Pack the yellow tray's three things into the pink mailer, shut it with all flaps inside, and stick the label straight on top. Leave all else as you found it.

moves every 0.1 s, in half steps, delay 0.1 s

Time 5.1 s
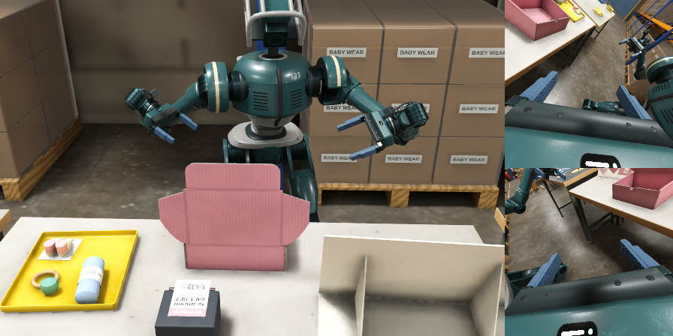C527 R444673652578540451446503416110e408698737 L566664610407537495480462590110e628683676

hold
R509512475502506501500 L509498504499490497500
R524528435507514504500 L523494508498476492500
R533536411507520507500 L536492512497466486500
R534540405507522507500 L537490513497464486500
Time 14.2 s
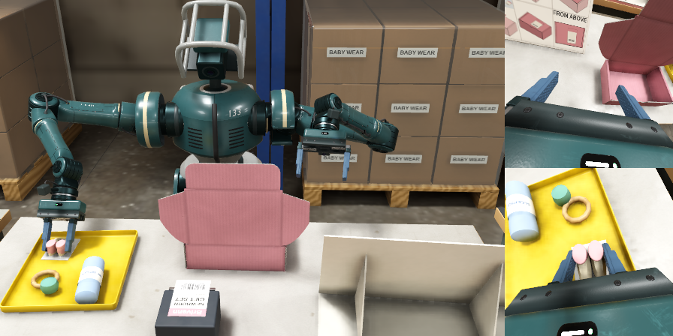C527 R371702533494573432400500508045e340643635 L543662553484559421402500520107e602670634

hold
hold
R499468512494500501500
R498436525487498501500
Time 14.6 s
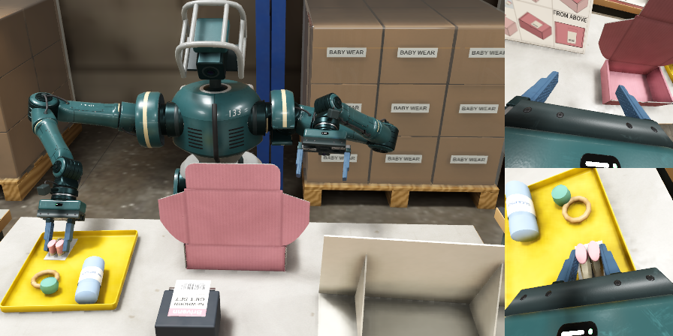C527 R371702533495573432400500508038e340643635 L543662553484559421402500520107e602670634

R498436542483496501500
R498454557480496501493
R500464565478496500500e495658576
R500470565480496501500
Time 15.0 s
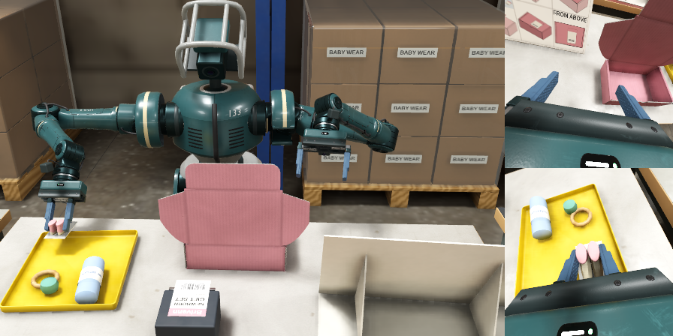C527 R371690542495564423400500506036e336660649 L543662553484559421402500520107e602670634

R497484541489498502500
hold
R500500500500500500500
hold
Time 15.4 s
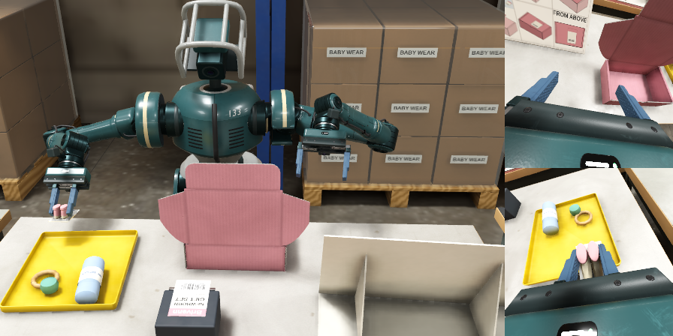C527 R371686551496557418400500504035e338680658 L543662553484559421402500520107e602670634

hold
Re503512499
R497500501e509530494
Re513540487
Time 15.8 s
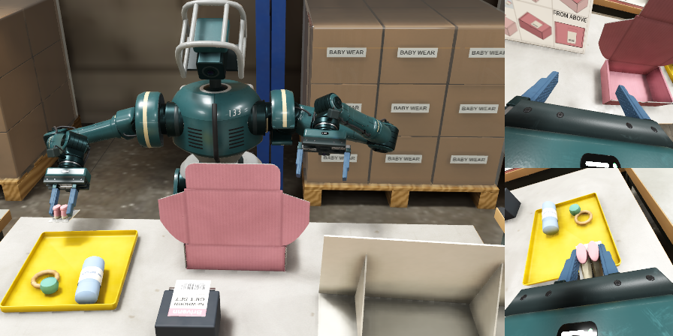C527 R371686552497556418400500504035e339683657 L543662553484559421402500520107e602670634

Re516546487
Re519550482
Re523554479
Re523550479
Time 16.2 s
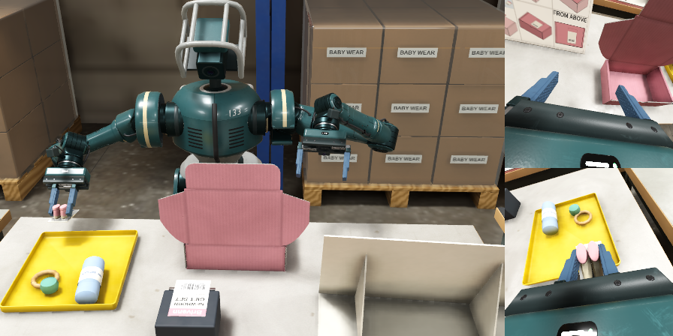C527 R371686552497557418400500504035e342691655 L543662553484559421402500520107e602670634

R500498500
hold
hold
hold
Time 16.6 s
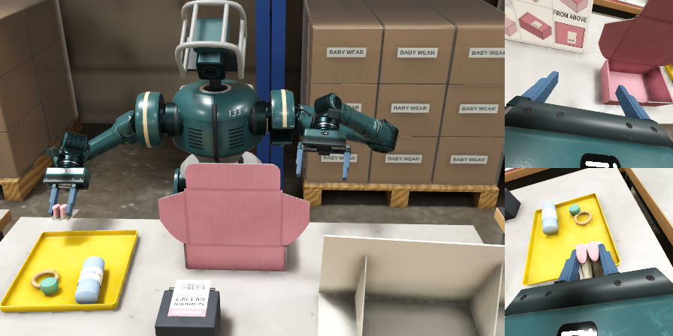C527 R371686552497557418400500504035e345697652 L543662553484559421402500520107e602670634

R535494494504502501500
R570488492510502499500e477434444
R575486492512502501500e483434431
R565490493511502498500e505474424
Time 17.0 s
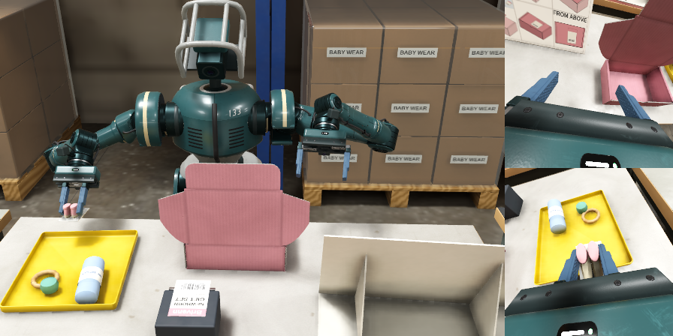C527 R383684550496561421400500505035e341687642 L543662553484559421402500520107e602670634

R560490492509502497500e529508413
R574488489511502498500
R587484488513502499500
R595482487514502500500e563484381
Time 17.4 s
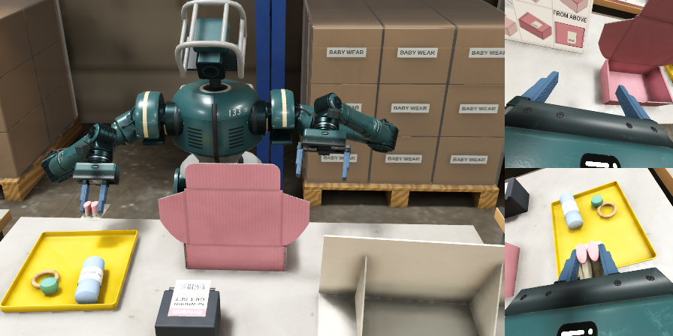C527 R399681547495568427400501507035e350689620 L542662553484559421402500520107e602670634

R597482488514502500500e555452395
R597484488514502500500e554440408
R597488485514502497500e558438421
R596492482509500497500e559438433
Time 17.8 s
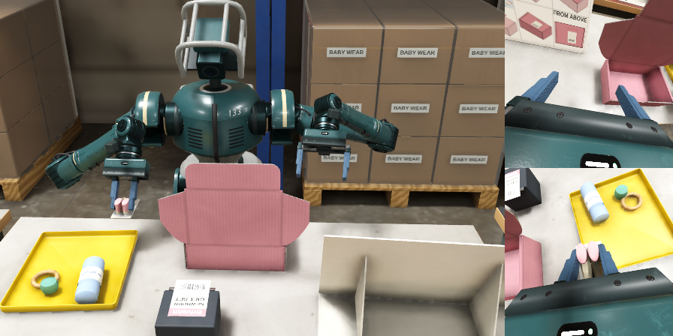C527 R418678545494575434400500508035e360681602 L543662553484559421402500520107e602670634

R597494481e555438446
R596496478e558440452
R598498476497498501500e561436459 Le502496504
R596502475496498499500e564436466
